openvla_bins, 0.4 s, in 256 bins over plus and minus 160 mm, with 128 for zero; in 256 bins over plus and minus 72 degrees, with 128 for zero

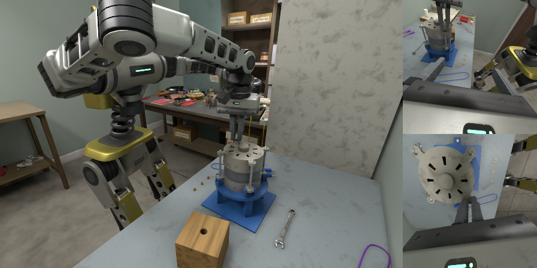R 105 6 588, 2 92 39, -92 -13 37, 9. L 127 -86 784, -55 63 -55, -80 -22 56, 110. Base. Camera 426, -2 -92 -39

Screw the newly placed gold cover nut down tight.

128 128 128 128 128 128 44 128 128 128 128 128 128 255 128 128 128
